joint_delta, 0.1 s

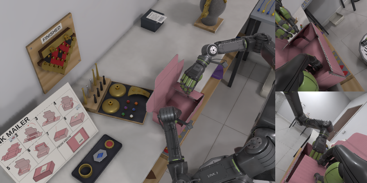R joints 65 52 -69 108 121 -44 -51, 428 -59 115, 4 46 -89, 8 88 46, 25, tips 16 27 123, 21 66 125, 4 70 125, -13 67 122, -27 69 109. L joints 42 35 -41 107 73 -84 -39, 431 105 20, 9 7 -99, -4 100 6, 58, tips 14 -10 124, 20 -83 125, 4 -82 125, -12 -78 122, -27 -80 109. Torso joints 325. Base. Camera 146 877 1262, 34 -54 -77, -85 -53 0

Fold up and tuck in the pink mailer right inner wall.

R501499498499498499502486t501510498i500493499m500494499r500500500l500499500 L498498486497482496502498t501498500i501501500m500500500r500500500l500500500
